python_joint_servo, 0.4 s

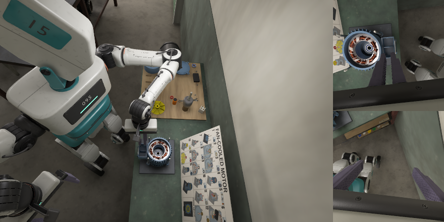R joints -4 122 36 116 -47 99 -139, 309 -315 357, 0 0 -100, 0 -100 0, 128. L joints 100 25 -86 112 96 -87 32, 392 26 204, 10 -13 -99, -83 -56 -1, 13. Torso joints 377. Base. Camera 556 -174 1019, -17 44 -88, 85 51 9
right.servo_j([-0.066, 2.129, 0.620, 2.028, -0.828, 1.730, -2.421])
right.gripper.move(0.128)
left.servo_j([1.743, 0.444, -1.500, 1.960, 1.677, -1.514, 0.550])
left.gripper.move(0.013)
torso.move(0.377)
base.move(0.000, 0.000, 0.000)

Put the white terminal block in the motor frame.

right.servo_j([-0.067, 2.129, 0.620, 2.030, -0.830, 1.728, -2.420])
left.servo_j([1.739, 0.709, -1.506, 1.996, 1.667, -1.525, 0.509])
left.gripper.move(0.043)
torso.move(0.378)
